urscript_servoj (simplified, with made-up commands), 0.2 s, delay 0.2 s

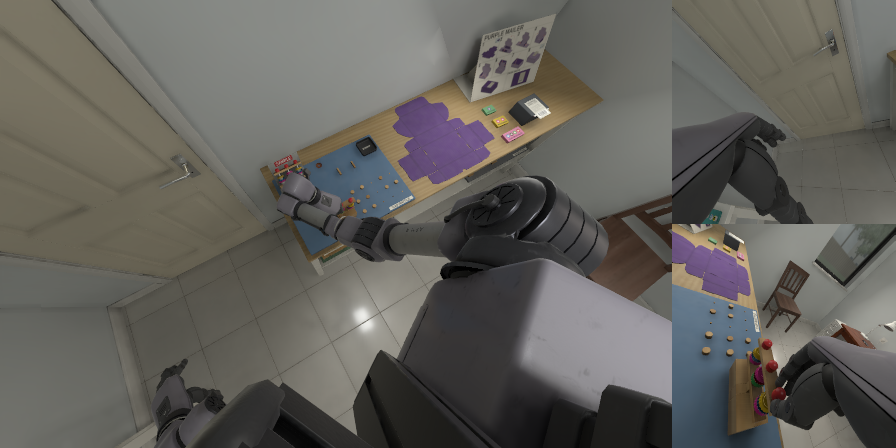R joints 20 0 53 -14 -107 158, 384 -336 985, 0 0 -100, -93 -38 0, 15, tips 15 31 124, 22 62 125, 5 60 125, -12 43 56, -28 40 51. L joints -14 6 128 4 -77 4, 390 290 1165, 0 0 -100, -100 0 0, 96, tips 15 12 123, 26 -105 124, 5 -106 125, -16 -106 122, -40 -102 103. Torso joints 776. Base. Camera 187 -45 1861, 16 -27 -95, -86 -51 0
right: servoj([0.3410, -0.0014, 0.9337, -0.2413, -1.8761, 2.7535])
right: rq_move(216)
right: set_thumb([0.015, 0.031, 0.124])
right: set_index([0.022, 0.062, 0.125])
right: set_middle([0.005, 0.060, 0.125])
right: set_ring([-0.012, 0.043, 0.056])
right: set_little([-0.028, 0.040, 0.051])
left: servoj([-0.2389, 0.1093, 2.2336, 0.0707, -1.3468, 0.0689])
left: rq_move(0)
left: set_thumb([0.015, 0.012, 0.123])
left: set_index([0.026, -0.105, 0.124])
left: set_middle([0.005, -0.106, 0.125])
left: set_ring([-0.016, -0.106, 0.122])
left: set_little([-0.040, -0.102, 0.103])
set_torso([0.776])
set_base([0.000, 0.000, 0.0000])

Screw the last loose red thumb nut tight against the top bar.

right: servoj([0.1262, -0.0840, 1.1595, -0.6593, -1.5975, 2.0880])
right: rq_move(191)
right: set_thumb([0.015, 0.027, 0.124])
right: set_index([0.022, 0.067, 0.125])
right: set_middle([0.005, 0.066, 0.125])
right: set_ring([-0.012, 0.040, 0.062])
right: set_little([-0.028, 0.039, 0.056])
left: servoj([-0.2393, 0.1084, 2.2338, 0.0704, -1.3465, 0.0685])
